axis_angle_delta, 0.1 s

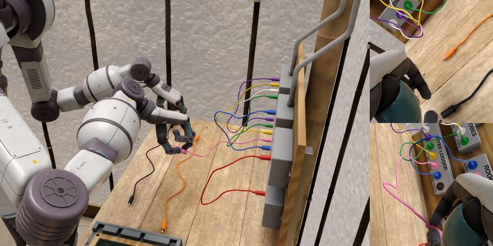R 552 -94 184, 33 -39 -86, 85 51 10, 0, tips 23 44 133, 27 70 136, 9 55 78. L 501 361 48, 12 18 -98, -95 30 -6, 12, tips 24 -36 133, 26 -81 135, 9 -55 93. Base. Camera 571 -1038 872, -1 85 -52, 100 2 0

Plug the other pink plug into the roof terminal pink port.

right position: 2.8 1.5 5.1; rotation: 0.42 0.06 0.90 10.0; thumb: 0.2 1.2 -0.6; index: 0.2 -1.2 -0.7; middle: 0.0 -0.1 0.0
left position: 0.0 0.0 0.0; gripper: 1.2; thumb: 0.0 0.0 0.0; index: 0.0 0.0 0.0; middle: 0.0 0.0 0.0
base: 0.0 0.0 0.0
